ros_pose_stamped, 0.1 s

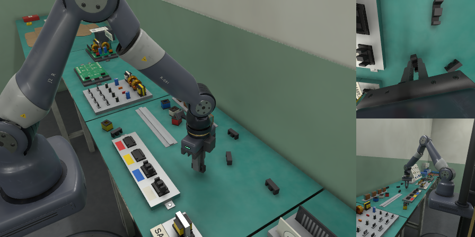R 485 -143 38, -2 -1 -100, 91 42 -2, 14. Base. Camera 170 -627 618, 38 72 -58, 87 -49 -5
pose: {position: {x: 0.4854, y: -0.1430, z: 0.0385}, orientation: {x: -0.537, y: -0.843, z: 0.008, w: 0.005}}
gripper: {position: 0.0139}
base: {forward: 0.0000, left: 0.0000, turn_left: 0.000}

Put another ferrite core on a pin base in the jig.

pose: {position: {x: 0.4641, y: -0.1015, z: 0.0482}, orientation: {x: -0.589, y: -0.807, z: 0.023, w: 0.017}}
gripper: {position: 0.0000}
